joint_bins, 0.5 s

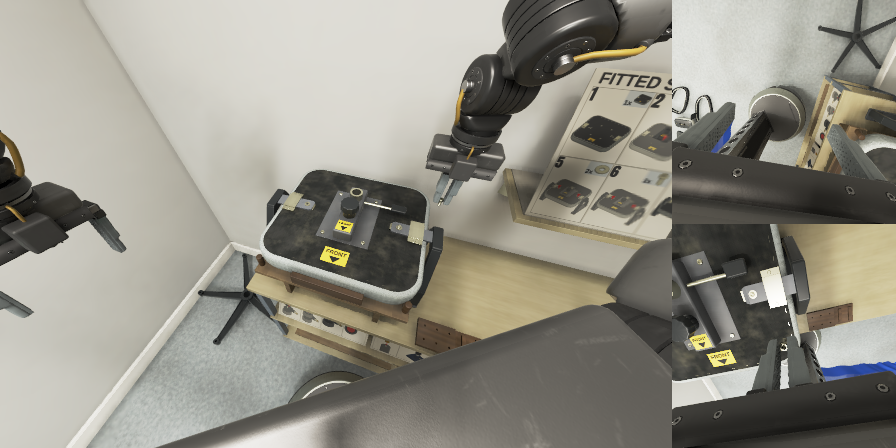R joints 141 47 -124 131 -73 29 22, 399 -325 429, 0 0 -100, -56 -83 0, 10. L joints 145 38 -127 130 -74 38 -135, 377 313 453, -11 12 -99, 81 -57 -16, 110. Torso joints 810. Base. Head -15 50. Camera 124 -20 751, 62 -17 -77, -26 -97 0

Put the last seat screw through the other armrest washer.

97 71 142 76 142 130 139 0 128 128 128 129 128 128 129 255 129 128 128 128 128 128
